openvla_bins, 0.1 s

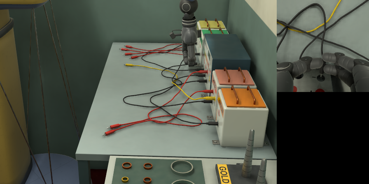R 228 -122 1767, 8 90 42, -2 -42 91, 0, tips 0 -11 159, 15 8 159, -15 13 161. Base. Camera 682, 0 -90 -43

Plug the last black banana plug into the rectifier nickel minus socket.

130 129 128 128 128 128 0 128 128 128 128 128 128 128 128 128 128 128 128
